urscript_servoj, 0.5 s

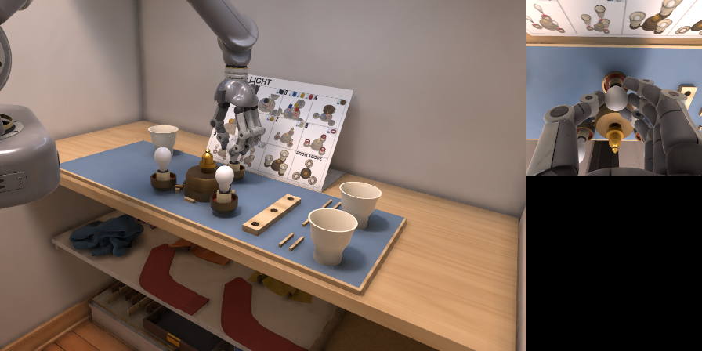R joints -36 45 -25 91 8 58 59, 630 197 117, 0 0 -100, 32 -95 0, 37, tips 0 -27 176, 30 23 177, 0 33 179, -30 22 177. Torso joints 791. Base. Camera 77 -646 440, 57 73 -38, 80 -60 6
servoj([-0.6359, 0.7872, -0.4313, 1.5870, 0.1379, 1.0040, 1.0219])
rq_move(193)
set_thumb([0.000, -0.027, 0.176])
set_index([0.030, 0.023, 0.177])
set_middle([0.000, 0.033, 0.179])
set_ring([-0.030, 0.022, 0.177])
set_torso([0.791])
set_base([0.000, 0.000, 0.0000])

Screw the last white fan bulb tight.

servoj([-0.8217, 0.8816, -0.7234, 1.5835, 0.3833, 1.1040, 1.9692])
rq_move(218)
set_thumb([0.000, -0.018, 0.173])
set_middle([0.000, 0.023, 0.176])
set_base([0.000, 0.000, -0.0005])
